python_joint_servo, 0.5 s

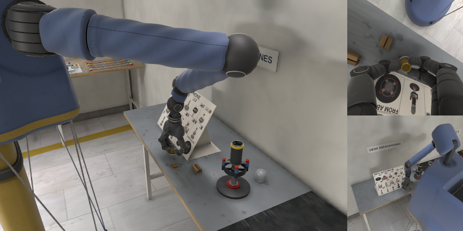R joints 83 41 -121 117 -56 -17 55, 554 -175 37, -3 9 -100, -27 96 9, 13, tips 0 -20 158, 15 15 160, -15 15 160. Torso joints 873. Base. Camera -54 -1106 797, 49 74 -45, 82 -56 -3
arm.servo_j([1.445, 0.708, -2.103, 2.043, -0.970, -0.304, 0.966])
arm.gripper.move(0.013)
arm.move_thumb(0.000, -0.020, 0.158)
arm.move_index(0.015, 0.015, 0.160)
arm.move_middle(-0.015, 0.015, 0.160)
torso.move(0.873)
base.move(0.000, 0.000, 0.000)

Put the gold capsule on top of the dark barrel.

arm.servo_j([1.591, 0.853, -2.091, 2.120, -1.052, -0.188, 0.918])
arm.gripper.move(0.000)
arm.move_thumb(0.000, -0.014, 0.155)
arm.move_index(0.015, 0.010, 0.157)
arm.move_middle(-0.015, 0.010, 0.157)
